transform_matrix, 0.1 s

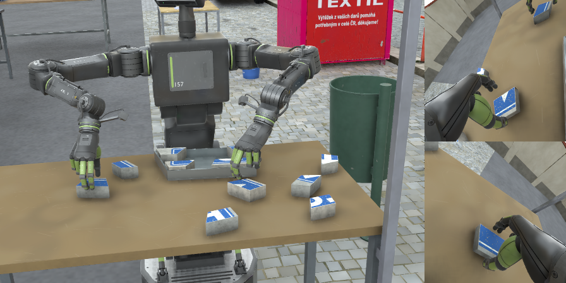R 514 -344 50, 0 0 -100, 97 -23 -1, 72, tips 15 4 124, 24 90 125, 7 90 126, -10 40 66, -21 39 60. L 619 102 86, -1 0 -100, -63 78 1, 71, tips 15 -4 125, 24 -90 125, 6 -90 125, -10 -40 66, -21 -39 60. Base. Camera 1963 -162 705, -93 11 -36, 14 99 -3
right matrix: 0.226 0.974 -0.005 0.514 0.974 -0.226 0.003 -0.344 0.002 -0.005 -1.000 0.050; gripper: 0.072; thumb: 0.015 0.004 0.124; index: 0.024 0.090 0.125; middle: 0.007 0.090 0.126; ring: -0.010 0.040 0.066; little: -0.021 0.039 0.060
left matrix: -0.780 -0.626 -0.010 0.619 -0.626 0.780 0.005 0.102 0.005 0.010 -1.000 0.086; gripper: 0.071; thumb: 0.015 -0.004 0.125; index: 0.024 -0.090 0.125; middle: 0.006 -0.090 0.125; ring: -0.010 -0.040 0.066; little: -0.021 -0.039 0.060
base: 0.000 0.000 0.000

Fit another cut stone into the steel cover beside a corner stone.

right matrix: 0.225 0.974 -0.003 0.514 0.974 -0.225 0.002 -0.344 0.002 -0.004 -1.000 0.042; gripper: 0.049; thumb: 0.015 0.015 0.124; index: 0.024 0.078 0.125; middle: 0.007 0.078 0.126; ring: -0.010 0.040 0.065
left matrix: -0.780 -0.626 -0.010 0.619 -0.626 0.780 0.004 0.102 0.005 0.009 -1.000 0.086; gripper: 0.072; thumb: 0.015 -0.003 0.125
